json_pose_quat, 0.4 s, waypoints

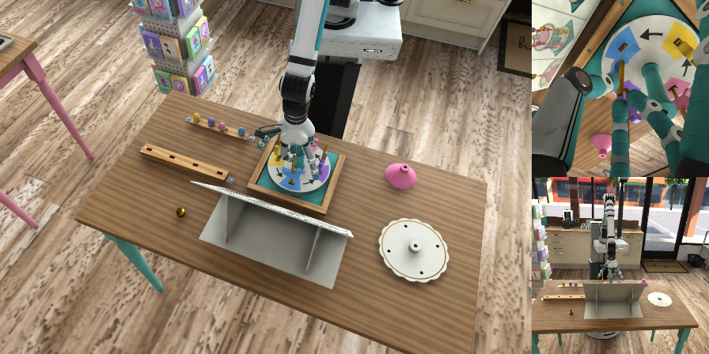R 525 -82 187, 4 2 -100, -87 49 -3, 16, tips 0 -16 146, 96 -31 142, 9 12 146, -11 14 146, -95 -31 142. Base. Camera 1189 -73 1061, -55 -7 -83, -13 99 -1
{"arm": {"position": [0.525, -0.082, 0.187], "rotation": [0.023, -0.503, 0.864, -0.002], "gripper": 0.016, "thumb": [0.000, -0.016, 0.146], "index": [0.096, -0.031, 0.142], "middle": [0.009, 0.012, 0.146], "ring": [-0.011, 0.014, 0.146], "little": [-0.095, -0.031, 0.142]}, "base": [0.000, 0.000, 0.000]}

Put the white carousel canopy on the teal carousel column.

{"arm": {"position": [0.568, -0.039, 0.231], "rotation": [0.031, -0.509, 0.856, -0.087], "gripper": 0.039, "thumb": [0.000, -0.028, 0.146], "index": [0.112, -0.037, 0.130], "middle": [0.016, 0.023, 0.147], "ring": [-0.017, 0.024, 0.146], "little": [-0.112, -0.036, 0.130]}}
